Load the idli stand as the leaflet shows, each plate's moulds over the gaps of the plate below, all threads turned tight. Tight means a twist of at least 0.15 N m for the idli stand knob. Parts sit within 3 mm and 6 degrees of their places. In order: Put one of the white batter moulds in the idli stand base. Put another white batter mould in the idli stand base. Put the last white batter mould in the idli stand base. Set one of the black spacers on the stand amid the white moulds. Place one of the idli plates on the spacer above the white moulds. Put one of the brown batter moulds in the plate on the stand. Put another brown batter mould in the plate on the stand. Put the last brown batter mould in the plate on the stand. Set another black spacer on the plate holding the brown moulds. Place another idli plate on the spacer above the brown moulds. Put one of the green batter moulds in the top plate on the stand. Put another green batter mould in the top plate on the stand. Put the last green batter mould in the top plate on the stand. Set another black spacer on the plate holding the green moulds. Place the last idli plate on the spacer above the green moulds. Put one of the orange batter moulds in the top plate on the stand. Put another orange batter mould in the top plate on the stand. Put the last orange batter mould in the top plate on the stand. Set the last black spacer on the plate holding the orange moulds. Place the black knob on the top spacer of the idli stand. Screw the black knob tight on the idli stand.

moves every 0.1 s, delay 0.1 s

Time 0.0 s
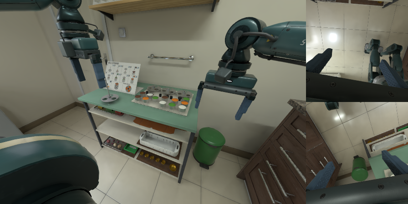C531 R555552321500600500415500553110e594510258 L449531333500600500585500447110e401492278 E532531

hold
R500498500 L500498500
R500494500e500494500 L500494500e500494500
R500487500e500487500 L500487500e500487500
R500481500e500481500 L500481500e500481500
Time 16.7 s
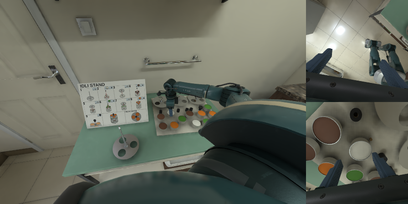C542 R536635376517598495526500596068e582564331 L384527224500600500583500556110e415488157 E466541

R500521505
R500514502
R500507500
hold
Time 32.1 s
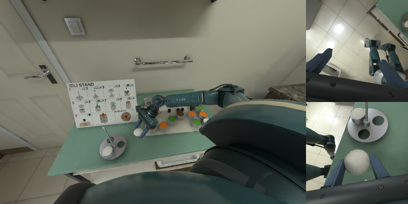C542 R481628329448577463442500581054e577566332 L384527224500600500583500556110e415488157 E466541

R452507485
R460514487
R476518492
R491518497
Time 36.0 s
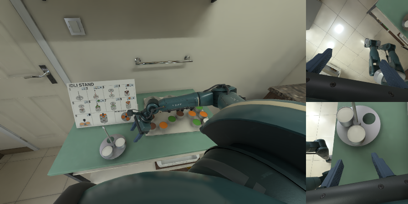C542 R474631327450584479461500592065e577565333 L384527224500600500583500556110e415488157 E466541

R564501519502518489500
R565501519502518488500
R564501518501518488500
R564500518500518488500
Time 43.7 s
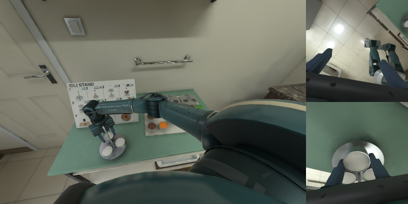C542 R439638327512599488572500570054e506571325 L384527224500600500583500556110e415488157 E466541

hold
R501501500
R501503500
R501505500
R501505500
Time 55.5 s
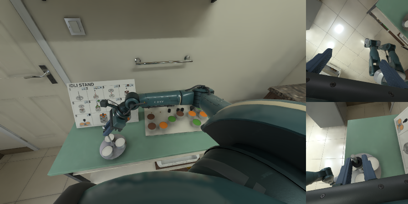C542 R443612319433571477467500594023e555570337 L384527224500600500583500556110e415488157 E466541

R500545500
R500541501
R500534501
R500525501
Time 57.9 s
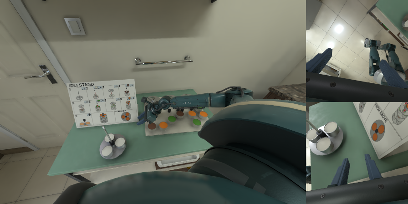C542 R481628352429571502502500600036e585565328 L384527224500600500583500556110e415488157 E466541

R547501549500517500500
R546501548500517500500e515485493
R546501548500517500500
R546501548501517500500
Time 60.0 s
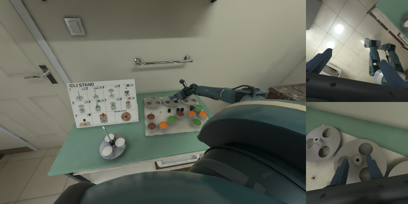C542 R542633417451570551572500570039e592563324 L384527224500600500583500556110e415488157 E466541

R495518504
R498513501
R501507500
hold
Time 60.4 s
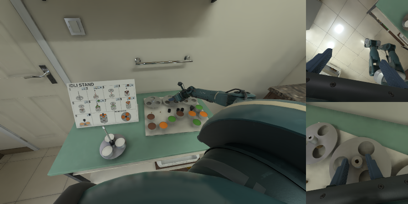C542 R540640418451570551572500570039e588568326 L384527224500600500583500556110e415488157 E466541

hold
R500499500500500500461
hold
hold
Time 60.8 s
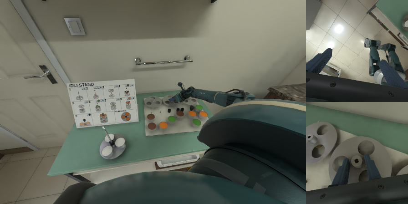C542 R540640418451570551572500570030e587568326 L384527224500600500583500556110e415488157 E466541

hold
hold
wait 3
R500492500
R499482499
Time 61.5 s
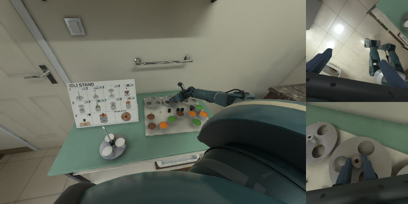C542 R540640418451570551572500570023e587568326 L384527224500600500583500556110e415488157 E466541

R495469495500497500500
R488464487500493500500
R477468476500488500500
R468477466500484500500
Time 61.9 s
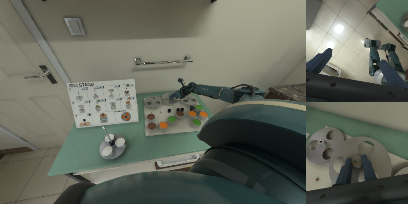C542 R538629416449571549569499573023e592561325 L384527224500600500583500556110e415488157 E466541

R463481460500481500500
R463482460500481500500
R462482459500480500500
R463482460500480501500
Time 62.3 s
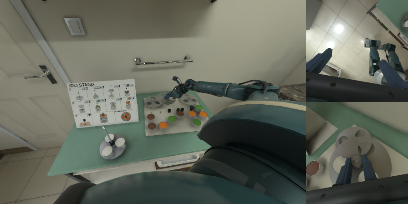C542 R524621401439571535549499587023e597556323 L384527224500600500583500556110e415488157 E466541

R464482461500481501500e499493503
R464482459499480500500e497495504
R465482460500481500500
R464482459500480500500
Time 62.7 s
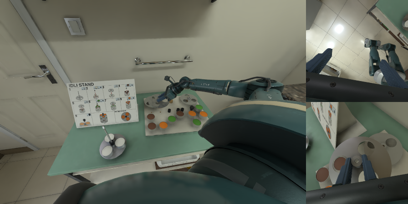C542 R509613384432571516523500597023e597553323 L384527224500600500583500556110e415488157 E466541

R465482460500481500500
R465482460500481500500
R465482460500481501500
R466482460499481501500
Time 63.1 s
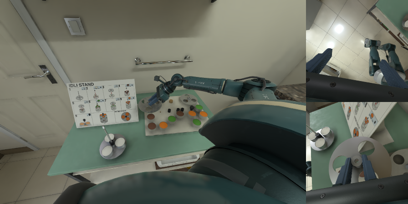C542 R494606367430571497495499600023e593555326 L384527224500600500583500556110e415488157 E466541

R466482459499481500500
R467483460500481500500
R466482460500481500500
R467483460500481500500
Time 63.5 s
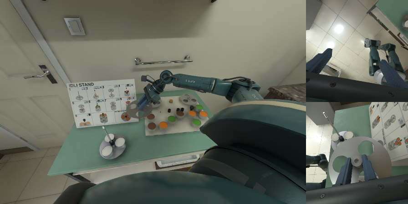C542 R480599350433571478468500595023e585558331 L384527224500600500583500556110e415488157 E466541

R467485461500481500500
R467488461500481501500e462503514
R468493461500481501500
R471497464500483500500
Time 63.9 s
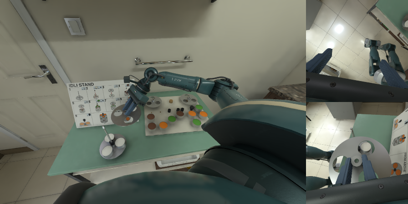C542 R466592334442571460443500582023e570560337 L384527224500600500583500556110e415488157 E466541

R478500472500487500500
R485502482500491500500
R493502491
hold
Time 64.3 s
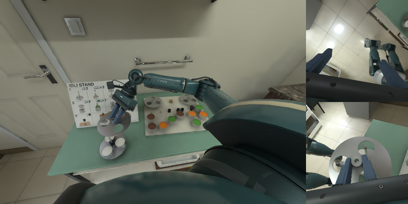C542 R456592322451571449428500569023e557562340 L384527224500600500583500556110e415488157 E466541

hold
hold
R495500499
R488500498
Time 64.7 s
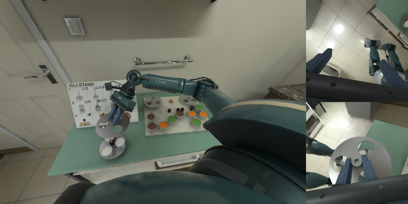C542 R456593321452571449427500569023e556563340 L384527224500600500583500556110e415488157 E466541

R479500497500499500500
R473500496
R477502496
R485503497
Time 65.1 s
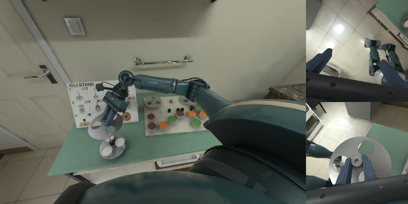C542 R448593320452571448427500568023e548563340 L384527224500600500583500556110e415488157 E466541

R494502499
R498500499
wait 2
R500500500
hold
R500502500
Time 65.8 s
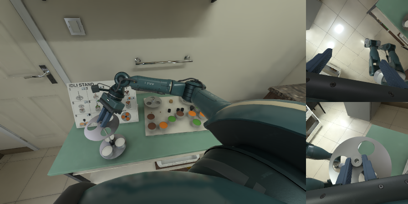C542 R444594319452571449427500568023e544564340 L384527224500600500583500556110e415488157 E466541

R500504500
R500505500
R500505500
R500505500
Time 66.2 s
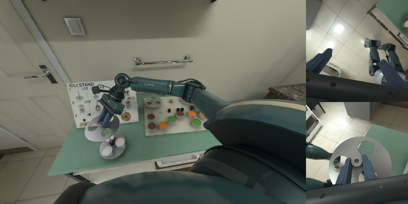C542 R444595319452571449427500568023e544565340 L384527224500600500583500556110e415488157 E466541

R500503500
R500501500
hold
hold
R500504500
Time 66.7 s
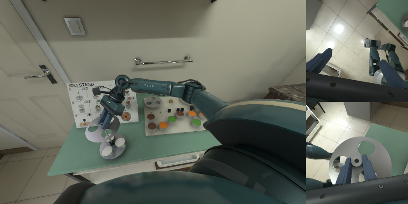C542 R444597319452571449427500568023e545565339 L384527224500600500583500556110e415488157 E466541

R500510500
R500519500
R500528500
R500536500
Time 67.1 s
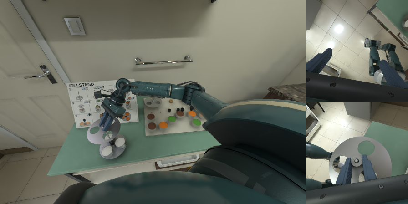C542 R444603319452571448427500568023e545567339 L384527224500600500583500556110e415488157 E466541

R500539500
R500541500500501500500
R500540501
R500536500
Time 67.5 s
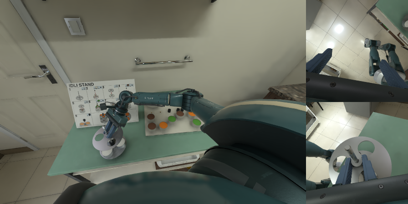C542 R444619319452571449427500568023e544574336 L384527224500600500583500556110e415488157 E466541

R500528500
R500519500
R500512501
R500506501
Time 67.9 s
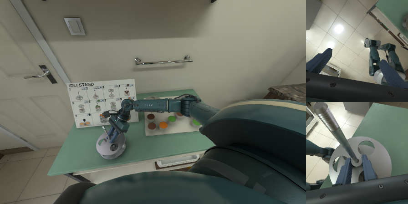C542 R444630319452571449427500568023e543579333 L384527224500600500583500556110e415488157 E466541

hold
hold
hold
R500500500500500500513
hold
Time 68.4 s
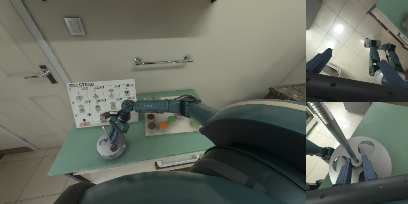C542 R444631319452571449427500568024e543580333 L384527224500600500583500556110e415488157 E466541

hold
hold
R502498502
R506494506
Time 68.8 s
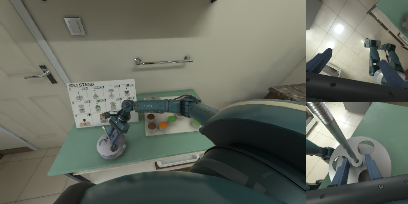C542 R444631319452571449427500568036e543580333 L384527224500600500583500556110e415488157 E466541

R513487513
R521480520501501499500
R533483526504503496508
R545494527509506491500
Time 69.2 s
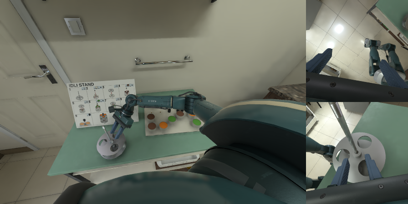C542 R449626324452572449427500569036e548577335 L384527224500600500583500556110e415488157 E466541

R554505527512509487515
R557509527513510485500
R558509526513510484508
R559509526512510483500e533479497
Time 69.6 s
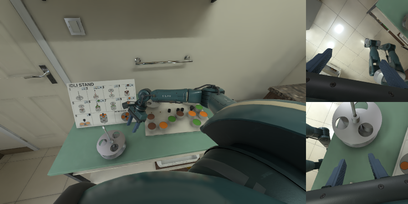C542 R473627337462587470437500578055e564568336 L384527224500600500583500556110e415488157 E466541

R557509525511510483506e529480496
R553510524510509484500
R542511518508507487500
R525512511505504492500
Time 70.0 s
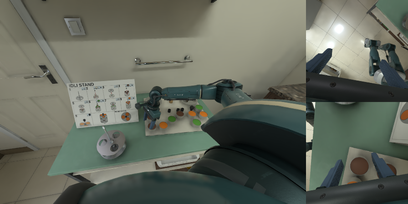C542 R494630346478597487448500585065e577561334 L384527224500600500583500556110e415488157 E466541

R511510504502502496500
R504506502
hold
hold
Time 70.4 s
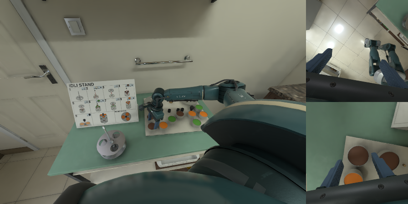C542 R501634349485599492451500587065e579561333 L384527224500600500583500556110e415488157 E466541

hold
R498504500
R498509500
R499517500
R499521501
